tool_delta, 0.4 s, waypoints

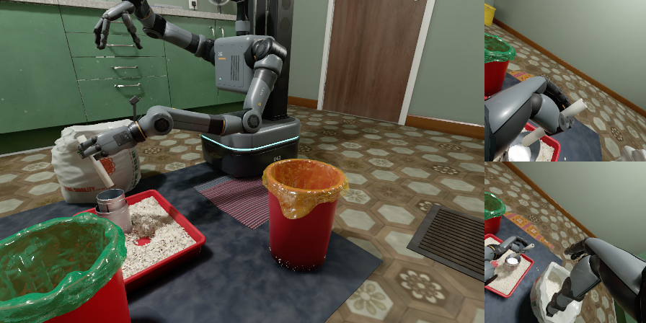R -404 -37 923, 0 100 0, -79 0 -61, 96, tips 17 -13 122, 29 106 124, 6 107 125, -18 107 121. L -455 250 700, -87 42 24, 27 -1 96, 15, tips 16 -29 123, 25 -60 125, 6 -61 124, -13 -42 57. Camera 556, 0 39 92, 100 1 0

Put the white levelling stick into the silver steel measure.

R500500500 L451500518500500500486t503480494i499511496m500510496r500500500
